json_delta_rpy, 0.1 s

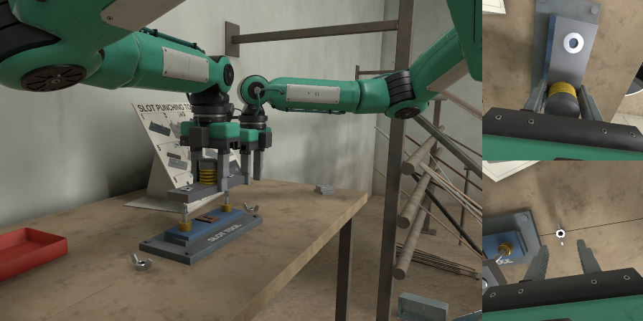R 619 -146 87, 0 0 -100, 21 -98 0, 46. L 566 39 111, 0 0 -100, -98 -21 0, 48. Base. Camera 41 507 274, 68 -72 -16, -73 -69 1

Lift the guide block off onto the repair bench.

{"left": {"position": {"x": -19.6, "y": 7.8, "z": -6.1}, "grip": 0.34}}
